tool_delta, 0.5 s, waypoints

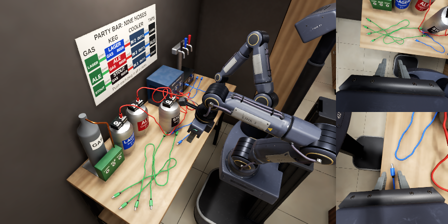R 324 926 1022, -15 91 -40, -94 0 34, 31. L 97 596 505, -23 97 12, 46 0 89, 31. Base. Camera 1759, 0 68 73, 100 -1 0

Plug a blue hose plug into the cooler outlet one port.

R487502533501500498500 L501500500500500500500 B500500500
